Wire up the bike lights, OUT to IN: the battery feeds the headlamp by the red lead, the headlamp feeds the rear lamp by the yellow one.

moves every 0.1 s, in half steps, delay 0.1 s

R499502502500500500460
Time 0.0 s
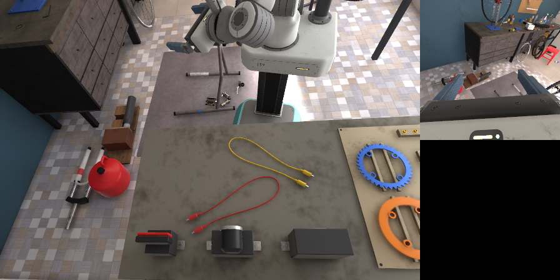C558 R467595394429535561556474579110e533523434

R500510492498496499460
R500522475497488497460
R502538452495480495460
R505552431492472494460
R506562418490466492460
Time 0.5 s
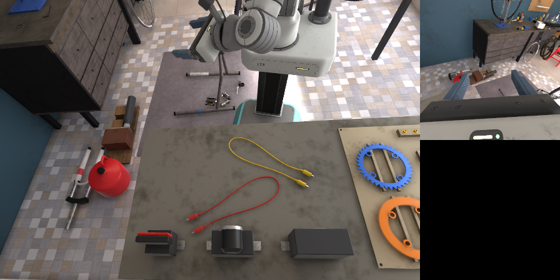C558 R468601386424539552546475585080e534524431

R507564414490464492460
R507564414489464490464
R507566412489464490500
R507566412490464492500
R507564412490464492500
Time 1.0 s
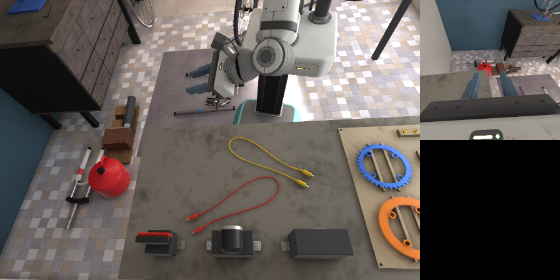C558 R470618362415548522514481597035e534527421

R509564411491464490500
R509564411491464490500
R506566410493466489500
R506566410495468489500
R505564412495468489500
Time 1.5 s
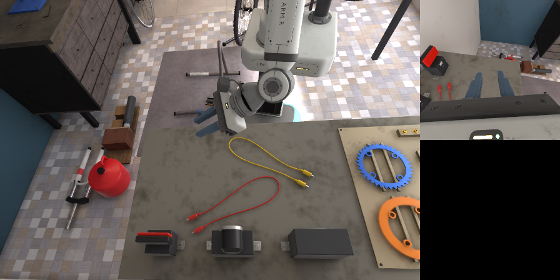C558 R473635337418556492482487598030e533534409

R507564412495468489500
R507564412497468488500
R507564412498468490500
R507564412496468491500
R507564412495468489500
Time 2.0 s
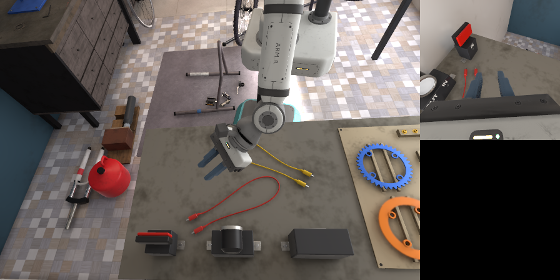C558 R475653313429563469454493589030e529544395

R501564421497468488500
R493564440498470490500
R489556464498476492500
R487542483499484494500
R490524494499490496500
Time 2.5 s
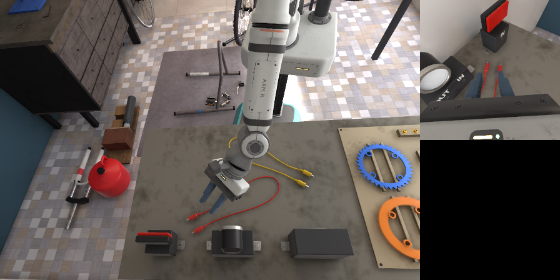C558 R475669296445568452434499575030e523556385

hold
hold
R497500505
hold
hold
R496502507
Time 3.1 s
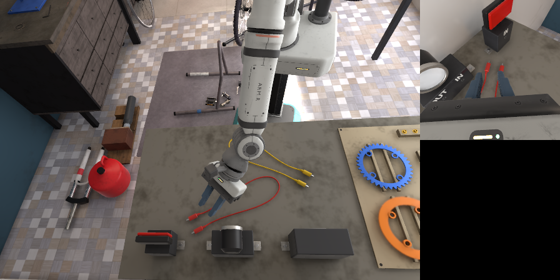C558 R474671296447569450431500573030e521558384

hold
R496502507
hold
hold
R489516488498496500500
R481530472498492500500
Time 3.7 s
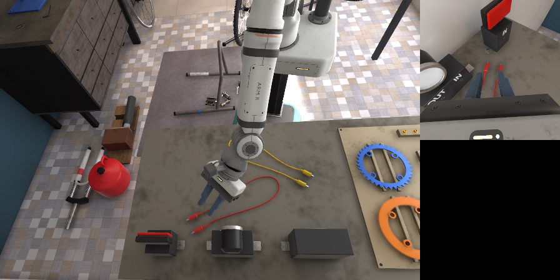C558 R474671296447569450431500573030e520558384

R471546460500492500500
R471550458500490500500
R476546469
R482534484
R490518494
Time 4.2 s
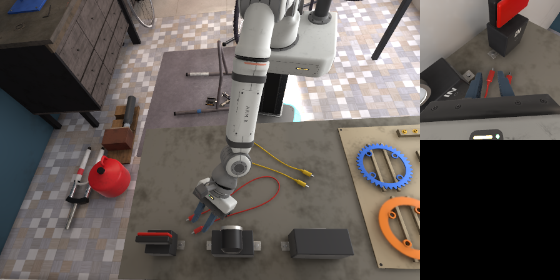C558 R467681286451569447427500568030e515570378

R496506501
hold
hold
hold
hold
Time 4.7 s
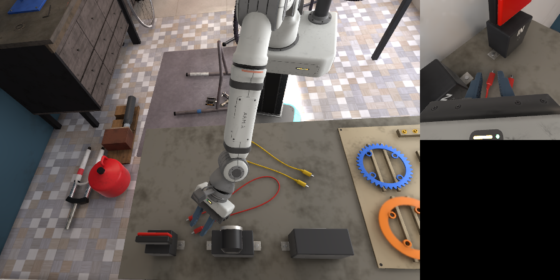C558 R466684285451569447427500568030e514573376

R501502506
hold
hold
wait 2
R497506503
R497510503
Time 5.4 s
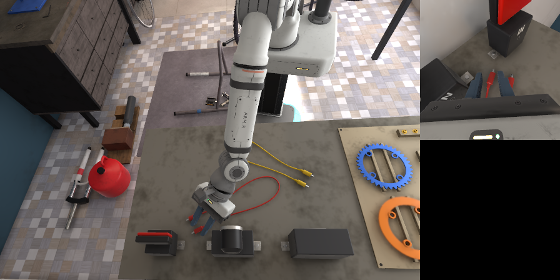C558 R466684285451569447426500568030e514573376

R497512503
R497512505498498500500
R497512505
R499510504
R499508504
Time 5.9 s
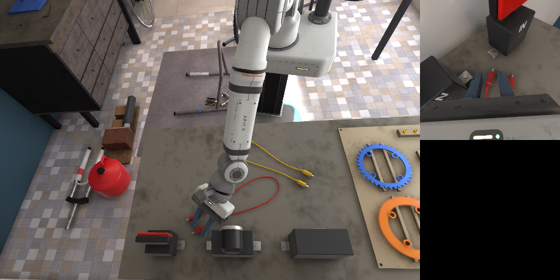C558 R466686285451568446426500567030e513575376

R499508504
R499510504
R499510504
R499502504
hold
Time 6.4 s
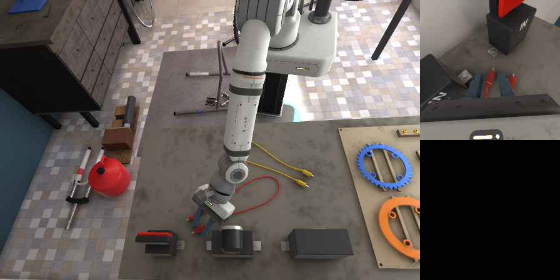C558 R466687285451568446426500567031e513576375

hold
hold
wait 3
R499504504500500500470
hold
hold
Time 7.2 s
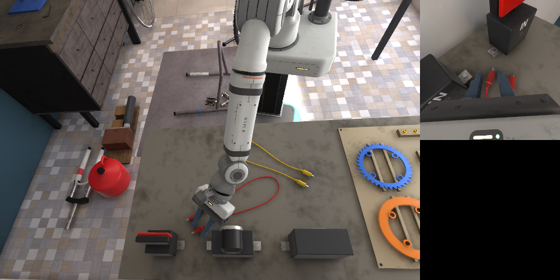C558 R466687285451568446426500567031e514575375

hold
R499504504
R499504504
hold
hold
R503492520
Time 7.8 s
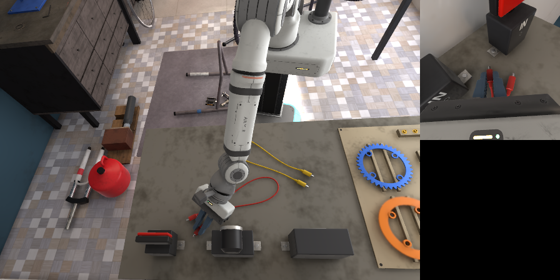C558 R466687285451568446426500567012e514575375

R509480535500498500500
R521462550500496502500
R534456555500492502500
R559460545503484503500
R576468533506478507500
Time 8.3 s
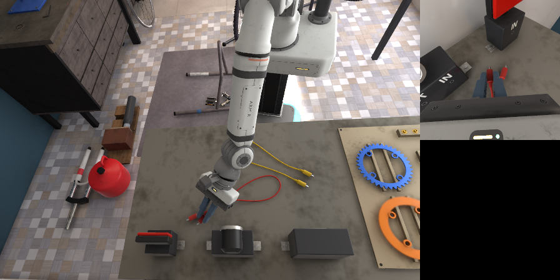C558 R471680293452568444424499565013e516565381

R588470523506474509500
R593472518504474509500
R595476518504474507500
R597482515506472507500
R599490510504472509500
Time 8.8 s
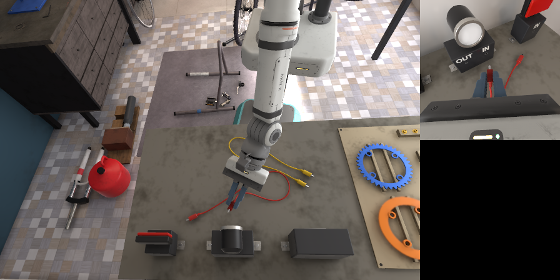C558 R495672299460568438411490546012e527553387

R598500506504474509500
R600512504502474508500
R599518500502474508500
R598522498502474508500
R594522495502474508500
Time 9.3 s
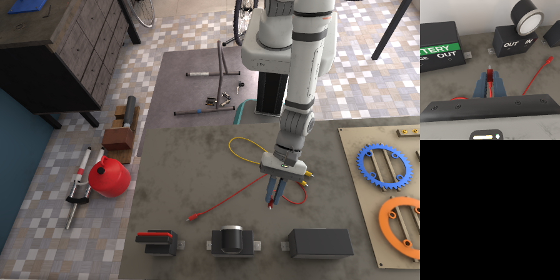C558 R522672300471567432404481522012e540551387

R573522486502478508500
R547522474501482506500
R521518470501488504500
R503514472499492502500
R497506486
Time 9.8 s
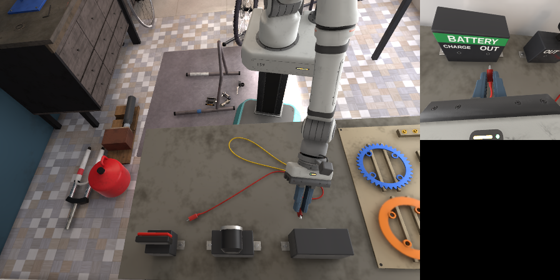C558 R539678294480567428403474504012e547556383

hold
R499500502
hold
hold
hold
